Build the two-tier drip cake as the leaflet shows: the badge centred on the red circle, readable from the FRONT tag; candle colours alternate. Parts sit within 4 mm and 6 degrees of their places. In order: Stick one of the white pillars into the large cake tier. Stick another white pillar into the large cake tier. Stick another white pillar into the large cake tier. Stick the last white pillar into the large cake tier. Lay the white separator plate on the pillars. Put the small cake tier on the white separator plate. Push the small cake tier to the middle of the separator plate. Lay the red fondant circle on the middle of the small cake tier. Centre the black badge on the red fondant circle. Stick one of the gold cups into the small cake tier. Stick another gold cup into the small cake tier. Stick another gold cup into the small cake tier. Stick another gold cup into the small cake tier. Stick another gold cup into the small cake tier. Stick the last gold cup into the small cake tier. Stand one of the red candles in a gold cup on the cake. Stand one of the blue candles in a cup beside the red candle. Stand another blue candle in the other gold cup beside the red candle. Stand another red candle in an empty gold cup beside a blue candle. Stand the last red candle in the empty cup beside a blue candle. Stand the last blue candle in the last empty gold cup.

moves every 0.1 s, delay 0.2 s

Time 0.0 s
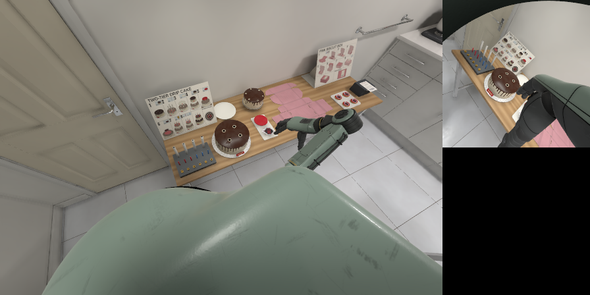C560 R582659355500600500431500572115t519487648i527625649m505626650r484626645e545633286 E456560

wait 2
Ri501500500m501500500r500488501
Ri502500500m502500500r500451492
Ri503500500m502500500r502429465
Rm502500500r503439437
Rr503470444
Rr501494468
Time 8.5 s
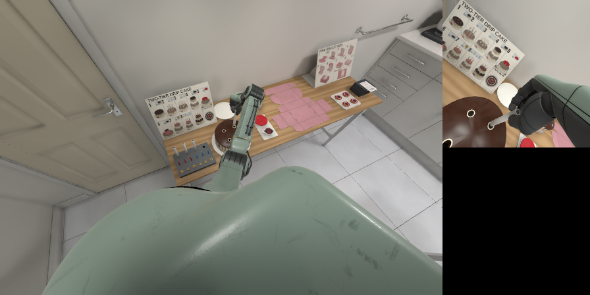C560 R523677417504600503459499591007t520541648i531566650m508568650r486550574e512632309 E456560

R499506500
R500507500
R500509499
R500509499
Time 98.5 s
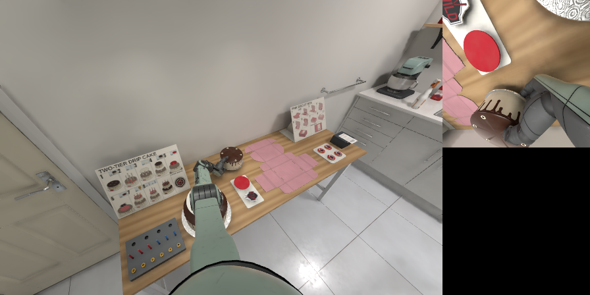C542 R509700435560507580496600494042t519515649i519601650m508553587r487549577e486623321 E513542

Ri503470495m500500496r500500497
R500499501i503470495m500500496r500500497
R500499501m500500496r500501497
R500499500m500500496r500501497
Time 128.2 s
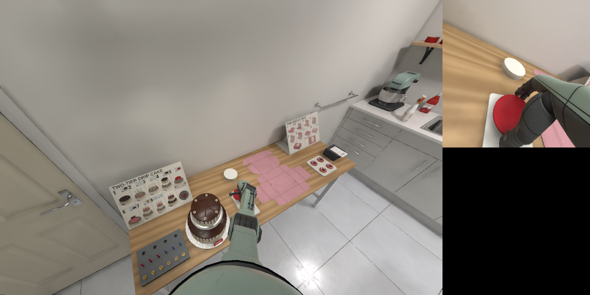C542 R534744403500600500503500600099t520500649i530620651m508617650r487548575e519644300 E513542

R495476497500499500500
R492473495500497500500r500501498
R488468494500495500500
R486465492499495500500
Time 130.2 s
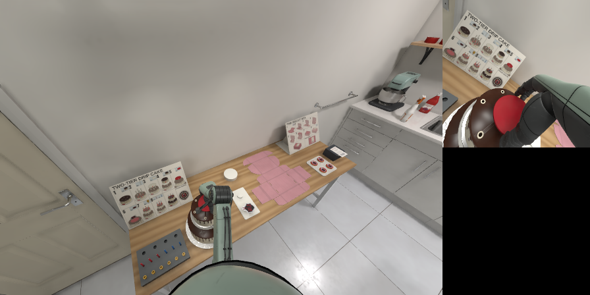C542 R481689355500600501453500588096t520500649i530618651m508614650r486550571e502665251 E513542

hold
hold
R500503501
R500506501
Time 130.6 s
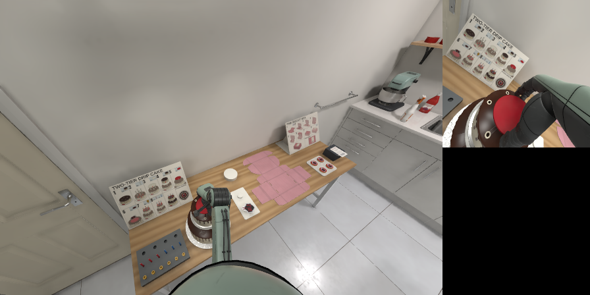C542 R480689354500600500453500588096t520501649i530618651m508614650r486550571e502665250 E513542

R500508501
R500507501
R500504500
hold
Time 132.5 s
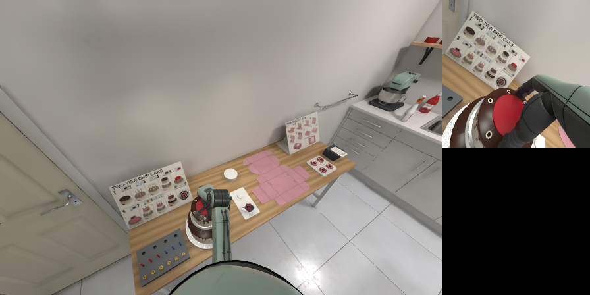C542 R480693354500600500453500588115t520488648i530624650m508629650r486549576e502665250 E513542

R500497500m500497500r500500501
R500493500m500497500
R500486500
R500483500m500499500
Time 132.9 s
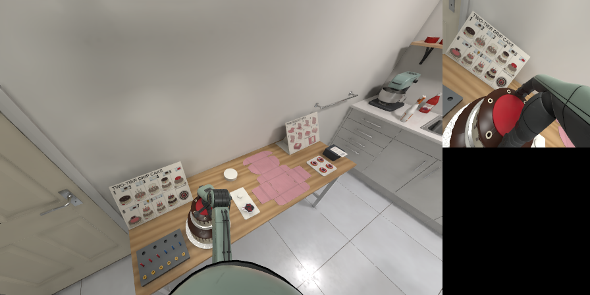C542 R480692354500600500453500588115t520487648i530621651m508627650r487548579e502665250 E513542

R500485500
R500490500
R500496500
hold
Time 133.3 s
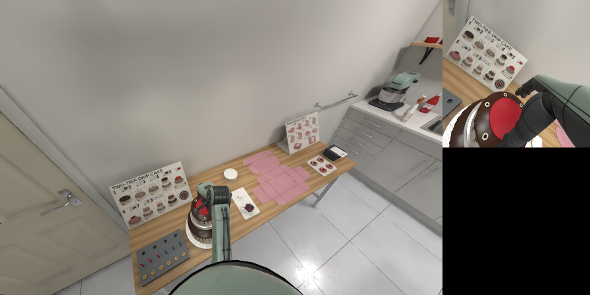C542 R480685354500600500453500588115t520487648i530620651m508626650r487549580e502665253 E513542

hold
Rm500499500
Ri497505498m499482500
Ri493505498m498445482
Ri492505498m499435458
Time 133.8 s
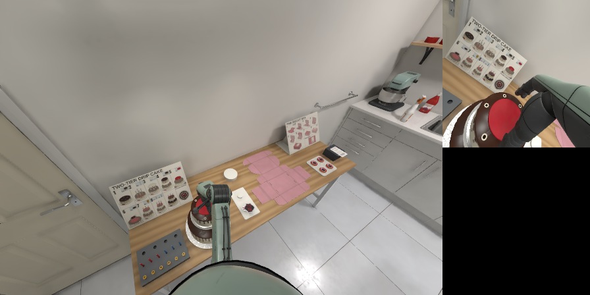C542 R480685354500600500453500588115t520487648i529620651m508622650r487549580e502665253 E513542

Ri493504498m500449444
Rm502478458
hold
Rm500499493
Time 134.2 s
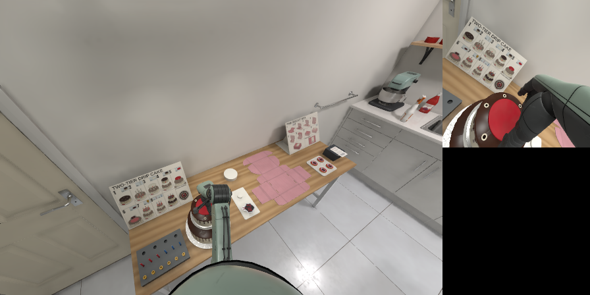C542 R480685354500600500453500588083t520487648i520625649m507554596r487549580e502665253 E513542

Rm500500498
R503500501t500503501i500492502
R508500504501499499500t500507501i500490501
R519502509503498499500t500510501
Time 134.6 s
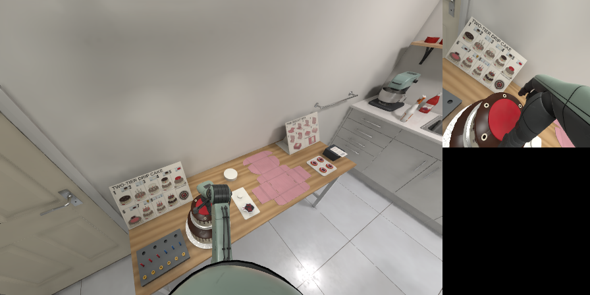C542 R480685354500600500453500588081t520487648i520623649m508552590r487549580e502665253 E513542

R531505514504497500500t499511500i499495500
R541510517504495499500t499504500i499496500
R549516520505494498500t500504500
R552524521505493498500t500503501i500495501m500500499
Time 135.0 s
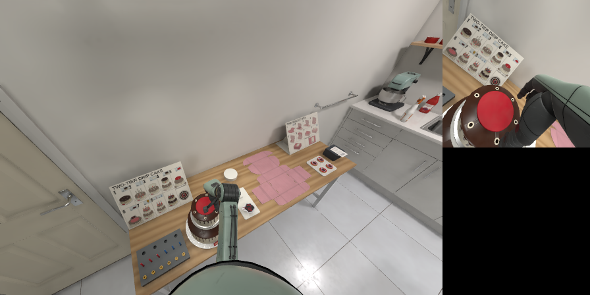C542 R493687360501600505448496585064t519499649i519613650m508552590r487549580e505665256 E513542

R551530519504492497500t501509501i501492501m500500497r500500498
R548534517503492495500t500501500i501500500m499500500r500500501
R546537515502491495500t500502500i500497500m500499500r500500499
R544539514501491495500t500497499i500504499m500500502r500500501
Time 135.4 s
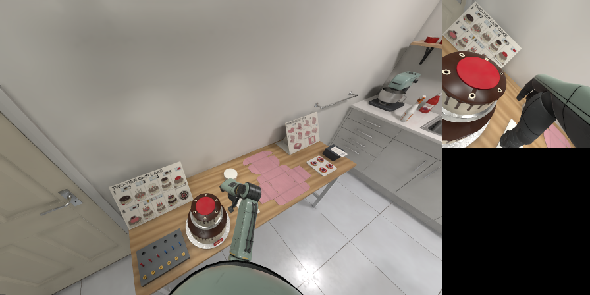C542 R515700369504599511438494578055t520505650i520606651m508552588r487549579e510663262 E513542

R543539513502492495500
R540539512502493495500
R535538510502493495500
R530537509501494495500
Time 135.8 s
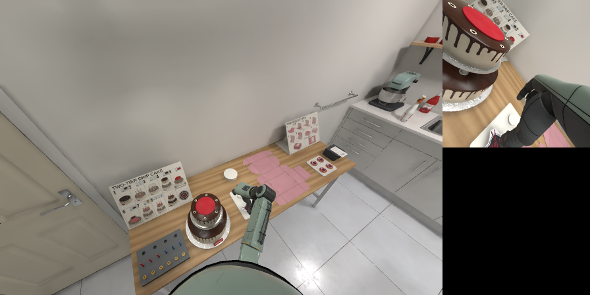C542 R535718375508599514428496569060t520502649i520610650m508552590r487549579e518659272 E513542

R523538507501495496500
R516537506501496497500
R509530503
R503520501
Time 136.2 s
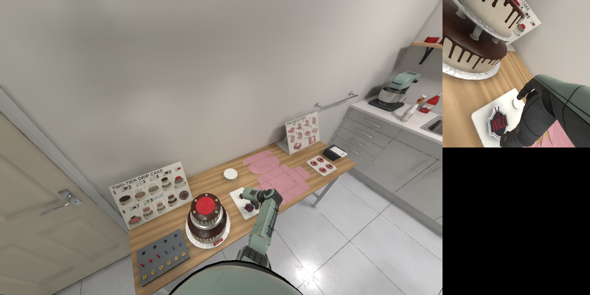C542 R546734378512598516423499563060t520502649i520610650m508552590r487549580e526654282 E513542

R499510499
hold
hold
hold
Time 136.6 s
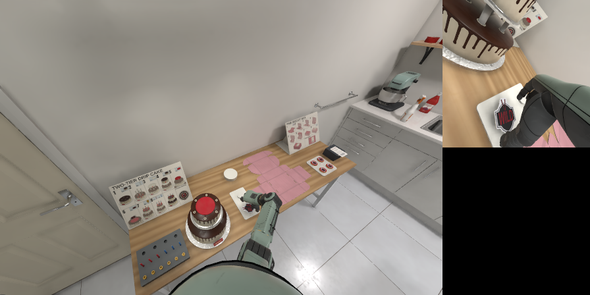C542 R547740379512598516422499563060t520502649i520610650m508552590r487549580e527653284 E513542

R500505501
R501510501
R501513500500499500500
R500514500
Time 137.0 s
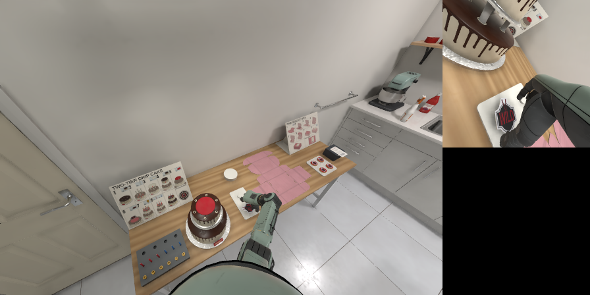C542 R547742379513598516422499563060t520502649i520610650m508552590r487549580e528652285 E513542

R500513500
R500509500
R500505499
hold
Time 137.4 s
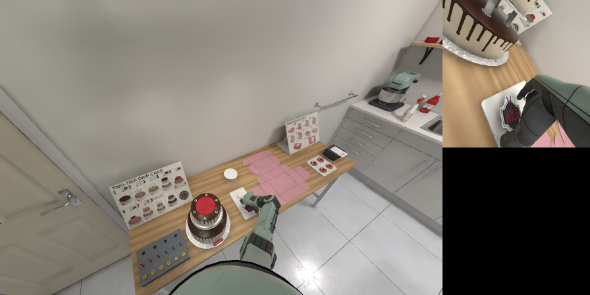C542 R547748379512598516422499562060t520502649i520610650m508552590r487549580e530649289 E513542

hold
Rt500502500i500497500
Rt500506500i500494500
Ri500493500
Rt500506500i500493500
Rt500505500i500494500
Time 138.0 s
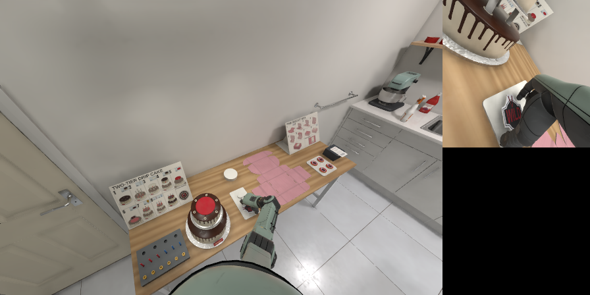C542 R547748379513598517422499562055t520505649i520606650m508552590r487549580e530649289 E513542

Rt499505500i499494500
Rt500505500i500494500
Rt500502500i500497500m500500499
R500499500t501503500i501496500m500500497r500500497
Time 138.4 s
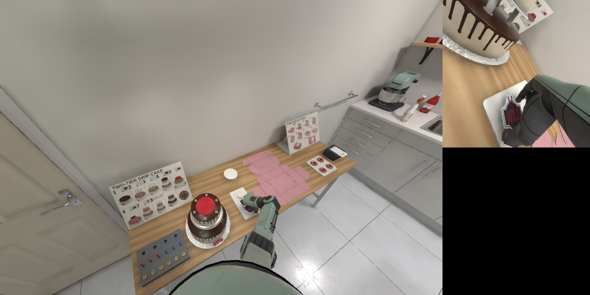C542 R547748379513598517422499562047t519510649i519600650m508552590r487549580e530649289 E513542

R500494501m500500496r500500496
R499488501t500505500i500495500m500500496
R497480499500501500500t499505500m500500496r500500497
R495474497500503500500
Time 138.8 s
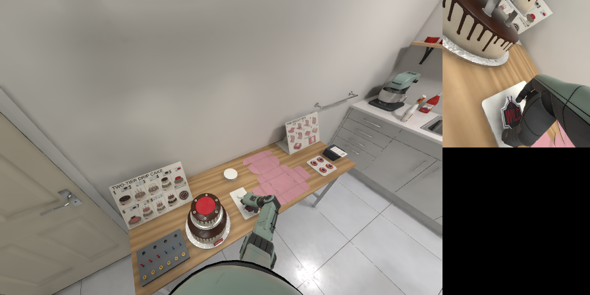C542 R547745379513598517422499562047t520510649i520599650m508553586r487549576e529650287 E513542

R493471498500505500500
R489470497500507500500m500500499r500501499
R485470496500509500500
R484470495500510500500
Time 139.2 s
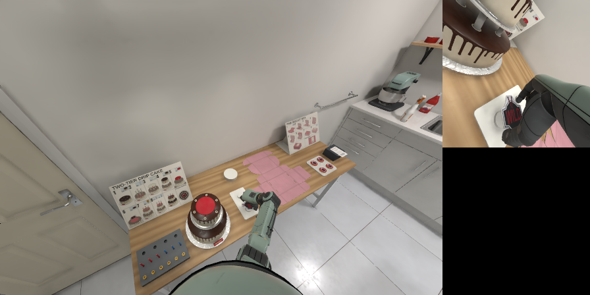C542 R544733378514598516427499568047t519510649i519599650m508553583r487549574e523657278 E513542

R481468494500512500500
R477466493500513500500
R475464492500515500500
R470461491500517501500
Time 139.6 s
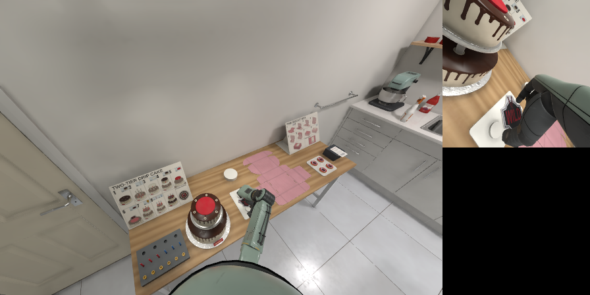C542 R535718375517598513440500580047t519510649i519599650m508553583r487550574e514661267 E513542

R466458489500519501500
R462457488500520500500
R459459486500520500500
R457466485499520500500
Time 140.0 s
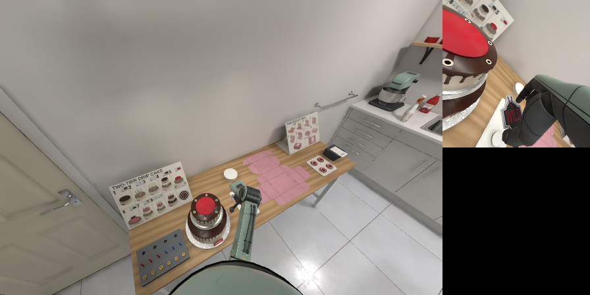C542 R521700370519598509465499594047t519510649i519599650m508553583r487550574e507664257 E513542

R455473484499520500500
R454481483500519500500
R454489483500518500500
R456496482499518501500
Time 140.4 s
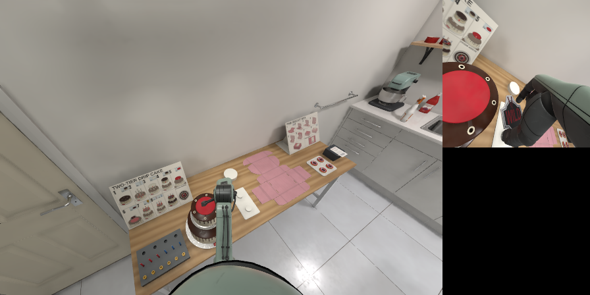C542 R501687363521598503495498600047t519510649i519599650m508553583r487550574e502665253 E513542

R459501483499517501500
R465504486500513500500
R476505491500509500500
R487503495499505501500
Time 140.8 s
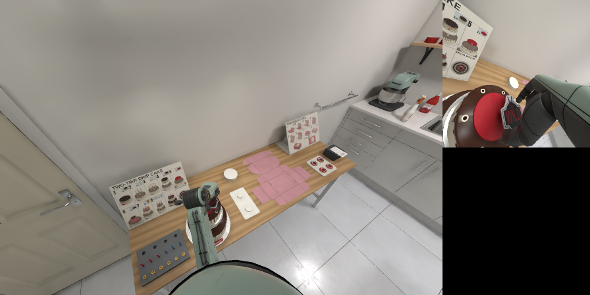C542 R483687355521598498519498598047t519510649i519599650m508553583r487550574e498665252 E513542

R495501498499502501500
hold
hold
R500503501
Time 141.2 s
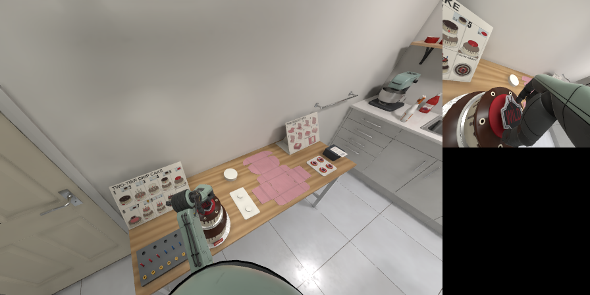C542 R480688354521598496524499597047t519510649i519599650m508553583r487550574e497665253 E513542

R500507502
R500508502
R500507502
hold
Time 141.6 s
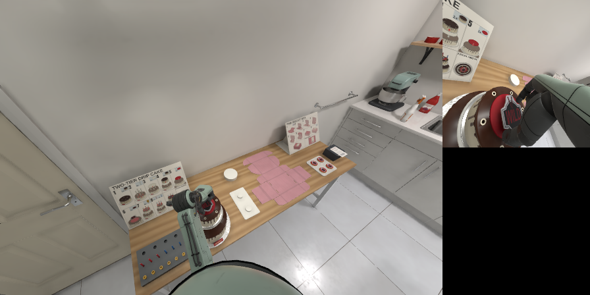C542 R480690354520598496524499597047t519510649i519599650m508553583r487550574e497665253 E513542

R500501500
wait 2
Rt500502500i500498500
Rt500501500i501500500
Rt500499500i500501500
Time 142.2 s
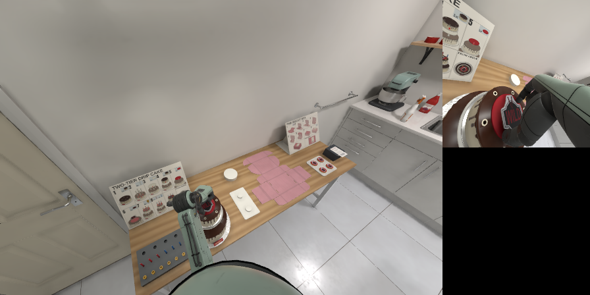C542 R480691355520598496524499597047t519510649i519599650m508553583r487550574e497665253 E513542

Rt500499500i500501500
Rt500498500i500501500
Ri500502500
Rt500495500i500506500
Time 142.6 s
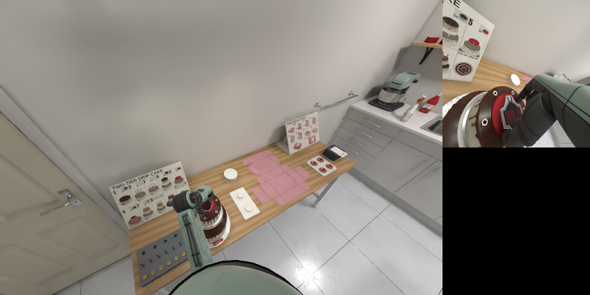C542 R480691355520598496524499597049t519509649i519600650m508553583r487550574e497665253 E513542

Rt500493500i500512500m500500503r500499503
Ri500513500m500500505r500499504
Ri500506500m500500505r500499505
Ri501500500m500500504
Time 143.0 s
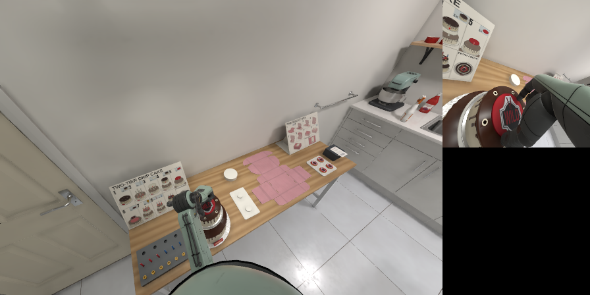C542 R480691354520598496524499597060t519502649i519611650m508552585r487549576e497665252 E513542

Ri500497500r500500502
R500498500i500498500
R500495500
R500489500
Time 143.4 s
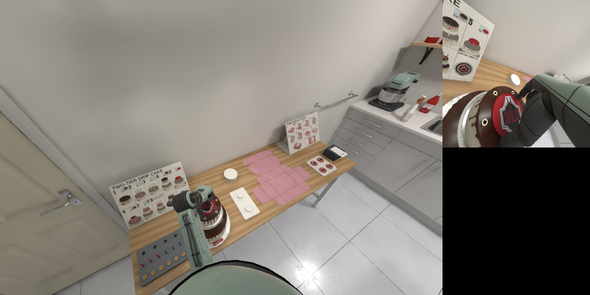C542 R480691354520598496524499597061t519501648i519611650m508552589r487548579e497665253 E513542

R500484500
R500484501
R500488500
R500493500
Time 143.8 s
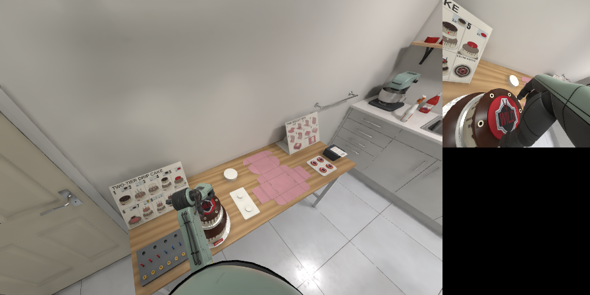C542 R480685355520598496524499597061t519501648i519611650m508552589r487548579e496665255 E513542

R500497500
hold
hold
hold
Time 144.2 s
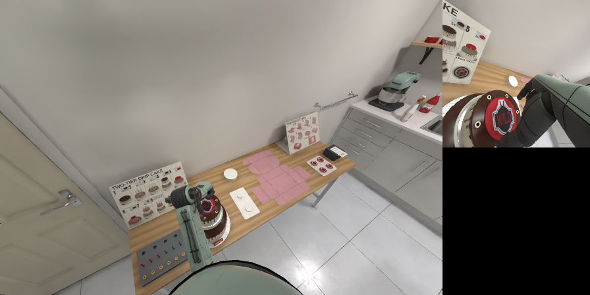C542 R480683355520598496524499597061t519501648i519611650m508552589r487548579e496664256 E513542

R496501496501499499500t500504500i500496500
R491502490502498498500t500508500i500492500
R482503481504497498500t500511500i500490500
R474505474506495497500t500511500i500489500
R469507468507494496500t500511500i500489500
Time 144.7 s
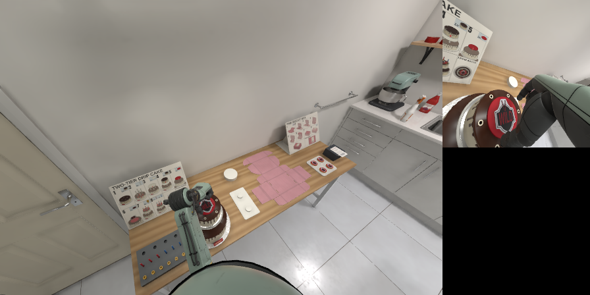C542 R477684352522597499522496597054t519506649i519605650m508552589r487548579e497665251 E513542

R466509464507494496500t500511500i500489500
R466515462505494497500t500510500i500489500
R466523461503495498500t501509500i501489500
R471533464499499498500t500509500i501489500
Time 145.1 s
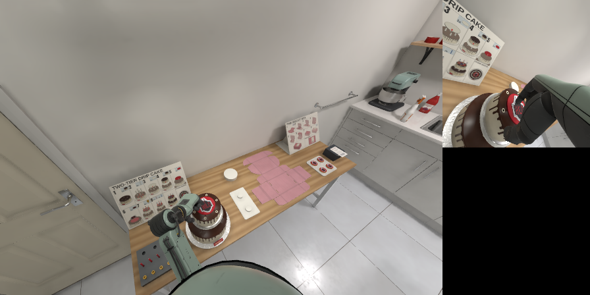C542 R463687338528595511513485598034t519519649i519592650m508552589r487548579e503666240 E513542

R478542468496503498500t500509500i500495500
R485549473493506499500t500502500i500496500
R491552477491508499500t500503500
R494553480490509499500i500496499
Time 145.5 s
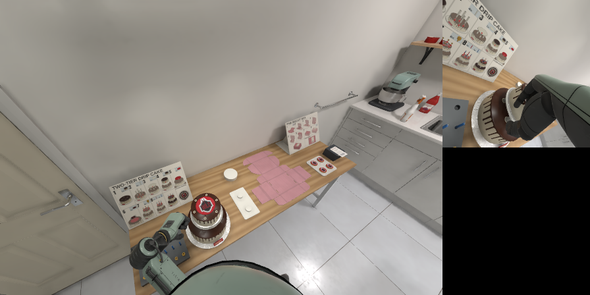C542 R452703322531594510512485598018t519530649i520582650m508552589r487548579e504666239 E513542

R496554483491509500500t500499500i500499500
R498550488493507500500t500502500
R499542492496505500500t501506499i501496499m500500499r500500499
R499531496t500501500i500501500m500500501r499500500
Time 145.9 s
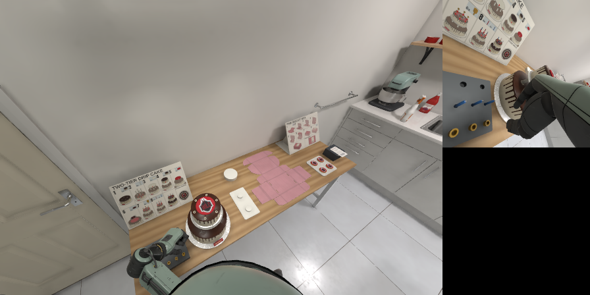C542 R449727313533594494525497597016t519530649i520579650m508552589r487548579e499666242 E513542

R499519499t500499500i500501500r500500501
R500509500t499498501i499502501m500500501r500500501
R501503499
Rt500501500
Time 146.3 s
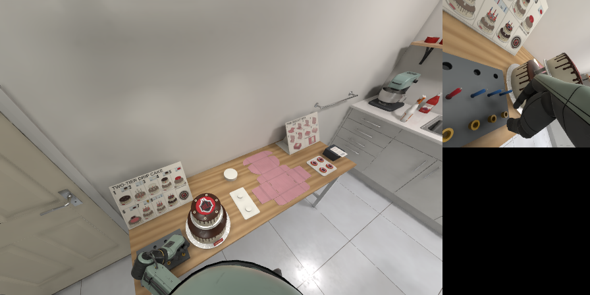C542 R449739312533594491528499596015t520532648i521580650m508552590r486548580e497666243 E513542

hold
Rt500503500i500498500
R500504501t500505500i500495500
R500509501t500505500i501494500
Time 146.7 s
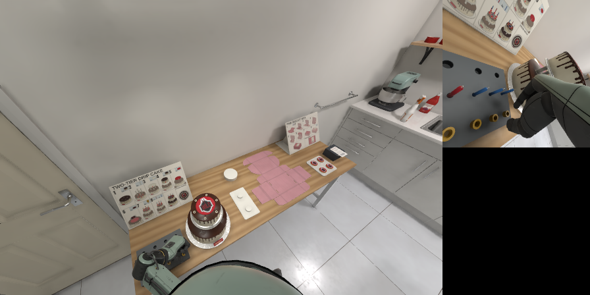C542 R449739311533594491528499596014t519533649i520580650m508552590r487548580e498666243 E513542

R500511500499500500500t500505500i501494500
R500511500t500505500i501494500
R500508500t500505500
Rt500503499i500496499m500500499r500500499
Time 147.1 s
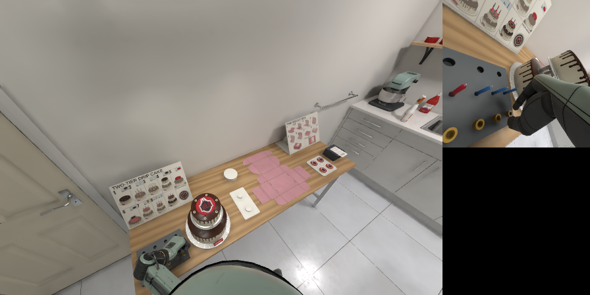C542 R449743311533594490528500596005t519538649i521574650m508552590r487548580e496666244 E513542

Rt500503499i500496499m500500497r500500497
R500501500t501505499i501494499m500500496r500500496
Rm500500496
Rm500500496r500500497
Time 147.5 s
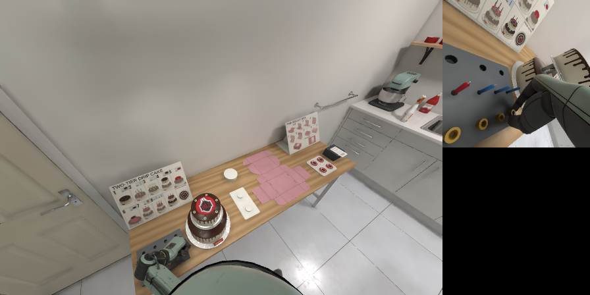C542 R449744312533594490528500596002t519540649i521571650m508552588r487549578e496666244 E513542

Rt501504499i501496499r500501497
Rt500503499i500497499r500501498
R500498500r500501500
R500495500t500502499i500498499m500500501r500500502
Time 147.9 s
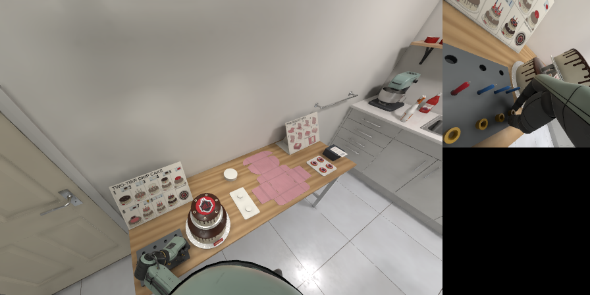C542 R449744312533594490528500596002t519540649i521571651m508552584r487549574e496666244 E513542

R500488500m500500502
R500481500m500500503r500499502
R502468502500499500500t501505499i501496499
R506453504499497500500i501495499m500500499r500500499
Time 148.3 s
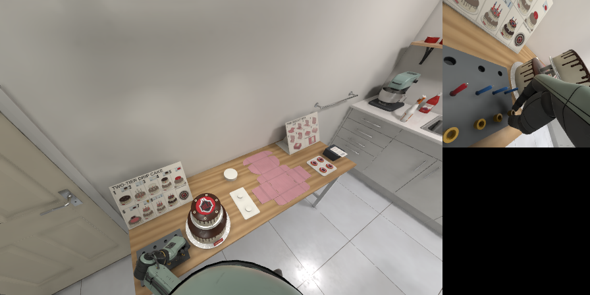C542 R449740312533594490528500596003t519540649i521571650m508552585r487549575e498666243 E513542

R512445508497494501500
R517445512496491502500m500500497r500501498
R521445516496488502500
R525445519497486502500m500500498r500500499
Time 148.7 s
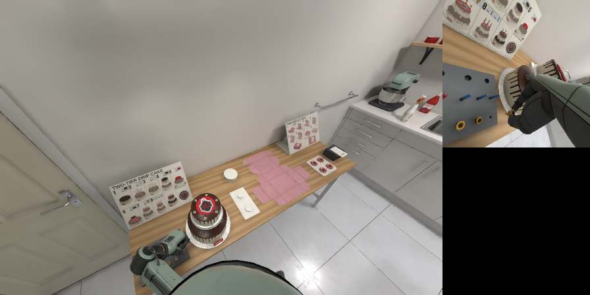C542 R453720314532594490522503598002t519540649i522571651m508552585r487549575e503666240 E513542

R528448522497485502500
R530452525498484501500
R531459528500483500500i500496499
R532467530501484500500m500500501
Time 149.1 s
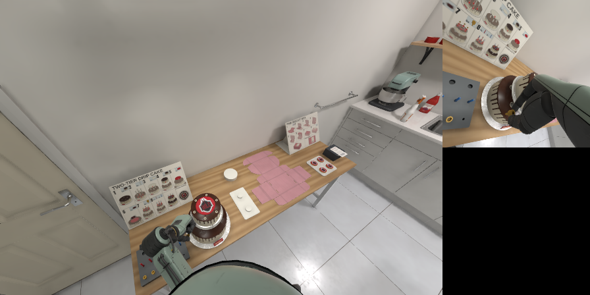C542 R464696323530595492500509600002t519540649i522570651m508553583r487549574e505666237 E513542

R532475532502485500500t500504499r500500501
R533484535503485499500i501496499
R534492537505485498500t501503499i501497499m500500501
R533501537505486498500r500500501
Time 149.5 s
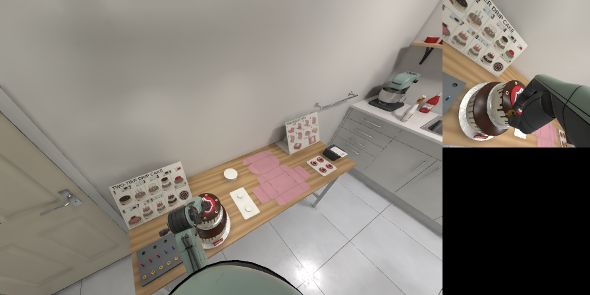C542 R478683337530595500475507597002t519540649i521571651m508553583r487549574e502666241 E513542

R530508534505487499500i500497499m500500502
R523510526505490499500t500505499i500496499m500500501
R514508516504494499500i500495498m500500499
R506505508502497499500r500500499
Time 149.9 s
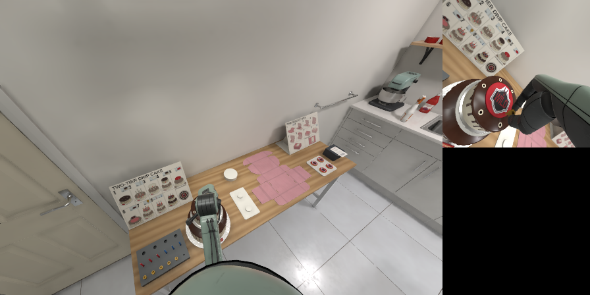C542 R492684353530595513456502590002t520540649i521571651m508552585r487549575e502666244 E513542

Rm500500498
Rr500500498
hold
R500500500
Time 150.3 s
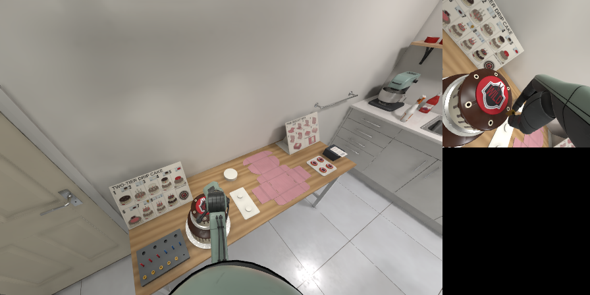C542 R494685356530594516452500588002t519540649i521570650m508553583r487549574e502666245 E513542

hold
R500500501
R499501503500500499500
R498502507500500497500
R497503512500500495500
